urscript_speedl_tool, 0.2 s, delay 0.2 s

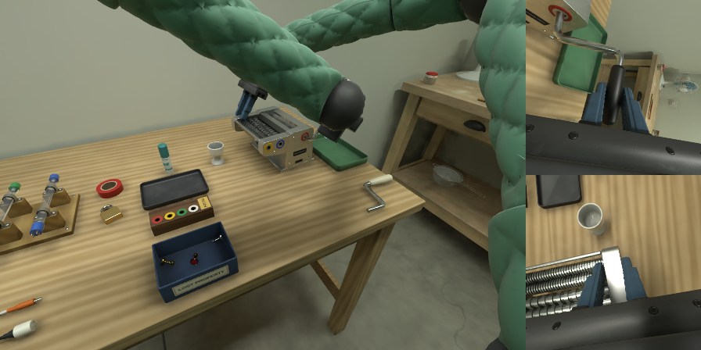R -69 309 739, -43 86 -26, -51 0 86, 24. L 206 262 579, 35 50 79, 51 -81 29, 22. Camera 438, 0 60 80, 100 0 0

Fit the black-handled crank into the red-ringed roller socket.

speedl(in_tool([-0.001, 0.000, 0.000, 0.00, 0.00, 0.00]), a=5) # right
rq_move(158) # right
speedl(in_tool([-0.001, 0.000, 0.000, 0.00, 0.00, 0.00]), a=5) # left
rq_move(151) # left
